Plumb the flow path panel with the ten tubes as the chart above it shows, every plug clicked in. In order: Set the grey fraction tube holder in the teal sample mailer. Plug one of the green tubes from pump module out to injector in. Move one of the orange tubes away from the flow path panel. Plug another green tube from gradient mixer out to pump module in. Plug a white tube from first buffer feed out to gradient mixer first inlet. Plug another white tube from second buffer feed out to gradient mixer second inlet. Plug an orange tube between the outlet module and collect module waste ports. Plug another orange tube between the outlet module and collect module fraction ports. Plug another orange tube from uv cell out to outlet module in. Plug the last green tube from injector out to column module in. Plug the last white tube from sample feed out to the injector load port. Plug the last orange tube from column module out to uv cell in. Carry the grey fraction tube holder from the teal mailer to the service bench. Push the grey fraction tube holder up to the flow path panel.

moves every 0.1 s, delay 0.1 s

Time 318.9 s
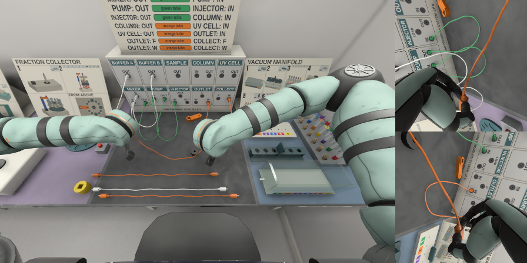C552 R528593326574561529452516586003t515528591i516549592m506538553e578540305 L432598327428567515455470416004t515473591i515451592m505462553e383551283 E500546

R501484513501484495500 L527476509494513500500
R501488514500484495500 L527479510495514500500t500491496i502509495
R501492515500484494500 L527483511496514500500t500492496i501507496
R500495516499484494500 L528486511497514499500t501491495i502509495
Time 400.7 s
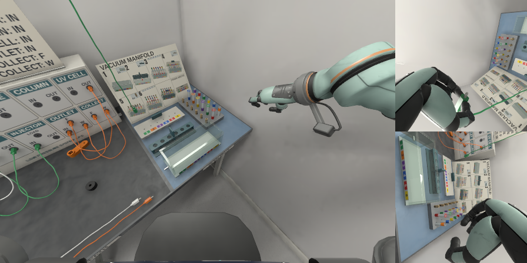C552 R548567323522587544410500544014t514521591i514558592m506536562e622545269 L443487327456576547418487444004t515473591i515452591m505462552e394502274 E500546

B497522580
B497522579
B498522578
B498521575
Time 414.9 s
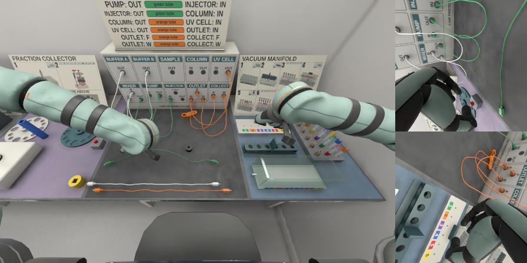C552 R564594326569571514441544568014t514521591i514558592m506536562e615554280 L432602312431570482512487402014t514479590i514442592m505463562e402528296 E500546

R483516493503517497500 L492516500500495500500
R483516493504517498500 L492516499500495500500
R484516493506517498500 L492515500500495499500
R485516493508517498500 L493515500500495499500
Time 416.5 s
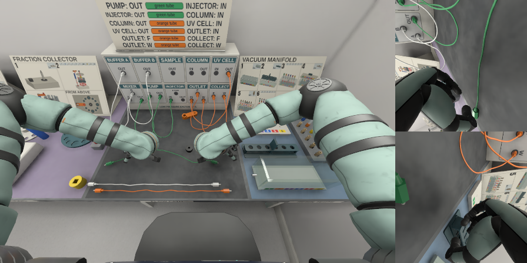C552 R539624315566570471527513595014t514521591i514558592m506536562e565548307 L423624313436570468532487406014t514479590i514442592m505463562e400543297 E500546

hold
hold
hold
hold
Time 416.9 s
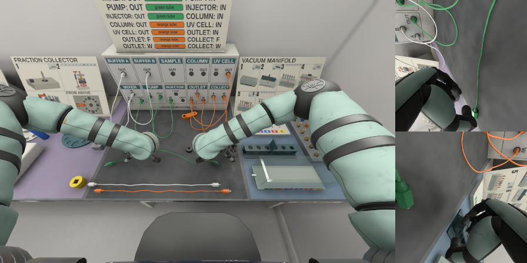C552 R538625315565570471528514595014t514521591i514558592m506536562e564547307 L423625314436570468532487406014t514479590i514442592m505463562e400544298 E500546

hold
hold
R502499499 L502498499
hold
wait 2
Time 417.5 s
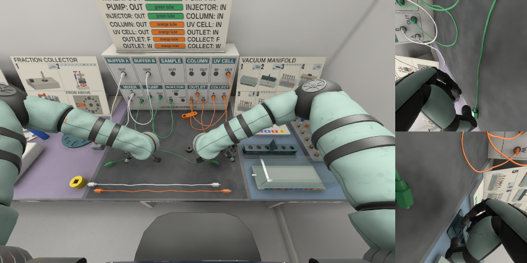C552 R539625315565570471528514595014t514521591i514558592m506536562e565548307 L423625314436570468532487406014t514479590i514442592m505463562e401544298 E500546

B499504500
B497517500
B494532500
B492541500
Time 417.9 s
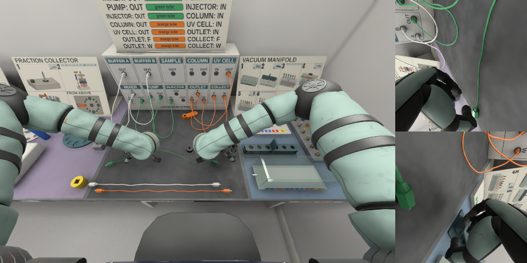C552 R537625314565570471528514595014t514521591i514558592m506536562e561547307 L421624313435569468533487406014t514479590i514442592m505463562e397544297 E500546

R491496498501500499500 B492541501
B494533501
B497518500
hold
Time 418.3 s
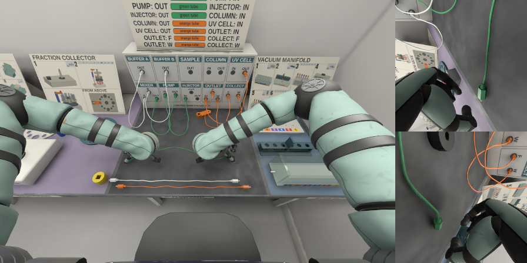C552 R540624315566569471528513595014t514521591i514558592m506536562e569548308 L425626314437571468532487406014t514479590i514442592m505463562e405544299 E500546

hold
L505497499
hold
hold
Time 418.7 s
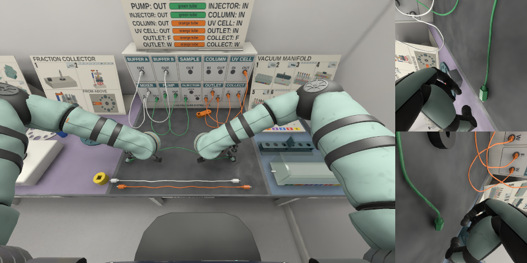C552 R538625315565570471528514595014t514521591i514558592m506536562e563547307 L422624314435569468532487406014t514479590i514442592m505463562e399544297 E500546

hold
hold
hold
R503500499500500502500 L504499499
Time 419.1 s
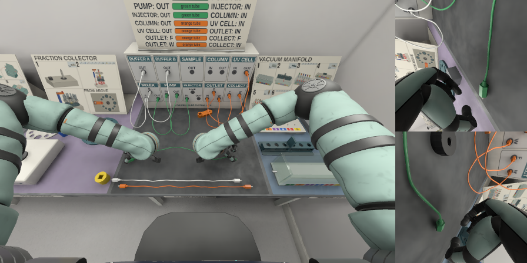C552 R539625315565570471528513595014t514521591i514558592m506536562e565548308 L423625314436570468532487406014t514479590i514442592m505463562e402544298 E500546

R501501499501499504500 L502502499500498500500
R500502498502498508500 L502506499500497500500
R500503498502497511500 L503509499500496500500
R501505498503496513500 L504510499500495500500
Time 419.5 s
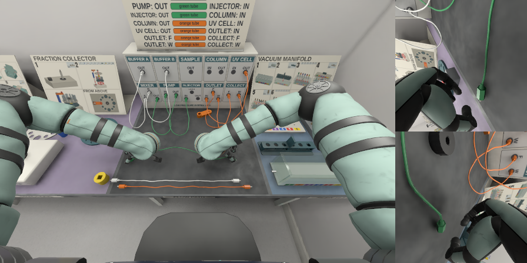C552 R538626315559576474525514596014t514521591i514558592m506536562e572550306 L424627314437570466535487407014t514479590i514442592m505463562e403546299 E500546

R503507498504496515500 L505510499501496500500
R503507498503496514500 L503509499501497500500
R501506498503497512500e527518489 L502507499
R500507498502498508500 L500506499
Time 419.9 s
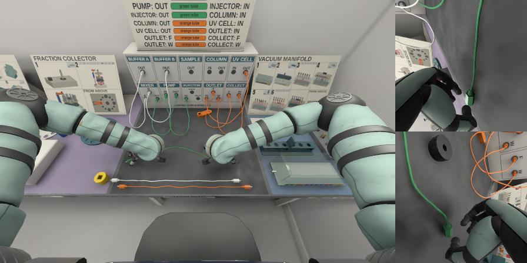C552 R538630315544588481516514598014t514521591i514558592m506536562e584557302 L425632313439570463541487410014t514479590i514442592m505463562e405549300 E500546

R500509498 L500505499
R500509499500499501500 L500504499
R500507499 L500502499
L500500499
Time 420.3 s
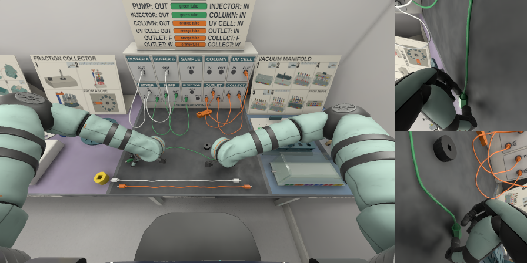C552 R538634315539590482514513598014t514521591i514558592m506536562e586561301 L425635313439570463541487410014t514479590i514442592m505463562e406551301 E500546

hold
hold
Rt500505499i500495500 Lt500496500i500505500
hold
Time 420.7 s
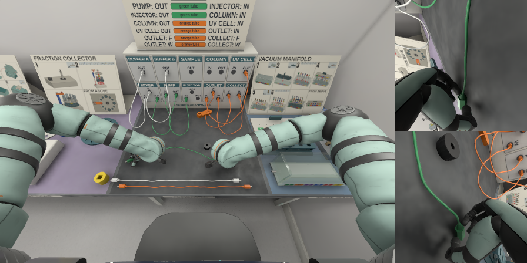C552 R538635314539590482514513598012t514522591i514557592m506536562e586561301 L425635314439570463541487410013t514478590i514443592m505463562e405551301 E500546

Ri500495500 Li500505500
Ri501495500 Lt500498500i500505500
Rt500501500i500495500 Lt500498500i500505500
Rt500501500i500495500 Lt500498500i500505500
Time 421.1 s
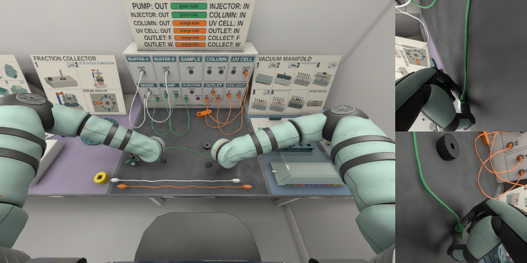C552 R538635314539590482514513598005t514526590i515550592m506536562e586561301 L425635314439570463541487410005t514474590i515449592m505463562e405551301 E500546

Rt500498500i500499499 Lt500497500i500505500
Rt501502499i501498498m500500499 Lt500500499i500502499
Rt501505498i501495497m500500497 Lt501497498i501504497m500500498
Rt501507497i501494497 Lt501494497i501506496m500500497
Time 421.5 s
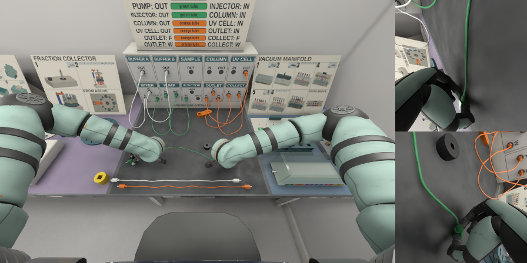C552 R538635314539590482514513598004t515526590i515549591m506537560e586561301 L425635313439570463541487410004t514474590i515451591m505463561e405551301 E500546

Rm500500497 Lt501496498i501504498
Rt500507497i501493497m500500497 Lt500498499i500501500m500500497
hold
Rt500508497m500500497 Lt500497499i500503499m500500497
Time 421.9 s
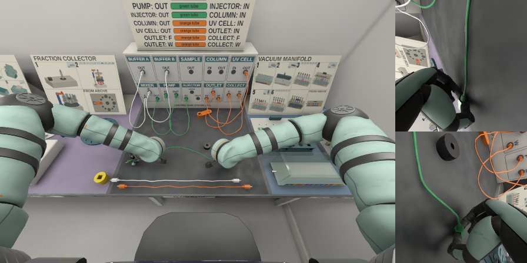C552 R538635314539590482514513598004t515527590i515549591m506537557e586561301 L425635314439570463541487410004t515474590i515451591m505463558e405551301 E500546

Lt500496499
hold
R500496499m500500498 L501496499m500500498
R499490499 L501490499
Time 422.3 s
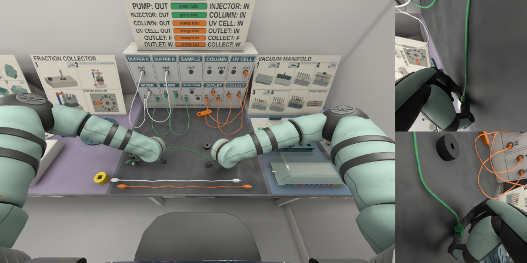C552 R538634314539590482514513598003t515527590i515549591m506537555e586561301 L425635314439570463541487410004t514474590i515451591m505463556e406551301 E500546

R498485499 L501485499
R498483499m500501499 L502483499
R499487499 L502487499
L501493499
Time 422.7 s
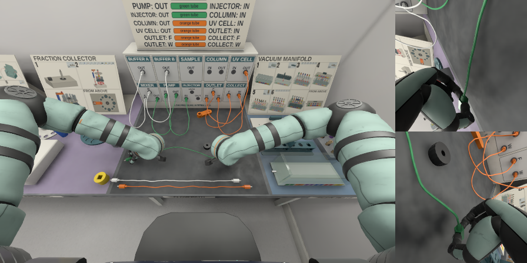C552 R537628315539590482514513598004t515527590i515549591m506538553e586556301 L426629314439570463541487410004t514474590i515451591m505463555e405546301 E500546

hold
R500498499
R500498499
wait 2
R499499499 L500499498
hold
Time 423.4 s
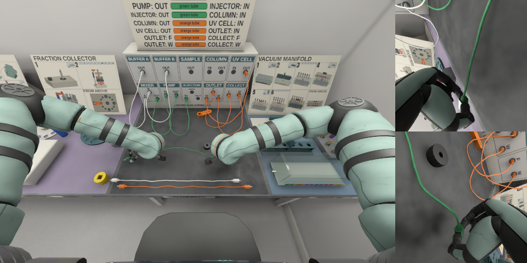C552 R537628315539590482514513598004t515527590i515549591m506538553e586556302 L426628313439570463541487410004t514474590i515451591m505463555e405546301 E500546

hold
hold
R500495499501499500500t501512494i502489494 L502494500499502500500t501494497i501505498
R499489500501496499500t501515492i503486492 L505489501499505501500t501493497i501506498m500499499
